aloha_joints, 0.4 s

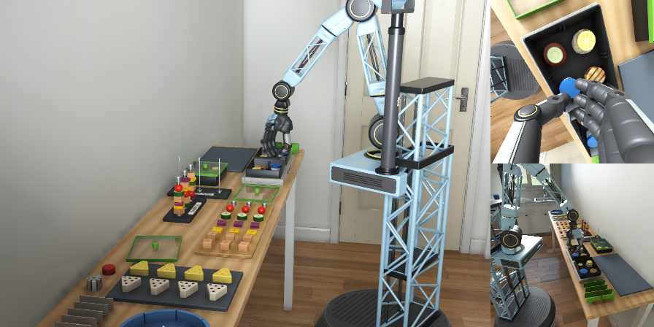R joints -28 9 -7 135 -1 31 20, 488 159 985, 11 1 -99, 99 4 11, 4, tips 0 -15 176, 30 12 178, 0 13 178, -30 13 178. Torso joints 477. Base. Camera -1099 2315 1688, 61 -75 -27, -77 -63 0
[-0.495, 0.151, -0.127, 2.353, -0.023, 0.533, 0.346, 0.03, 0.000, -0.015, 0.176, 0.030, 0.012, 0.178, 0.000, 0.013, 0.178, -0.030, 0.013, 0.178, 0.477, 0.000, 0.000, 0.000]

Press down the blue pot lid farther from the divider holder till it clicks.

[-0.360, 0.172, -0.019, 2.326, 0.043, 0.582, -0.308, 0.03, 0.000, -0.015, 0.176, 0.030, 0.013, 0.178, 0.000, 0.012, 0.178, -0.030, 0.012, 0.178, 0.477, 0.000, 0.000, 0.000]
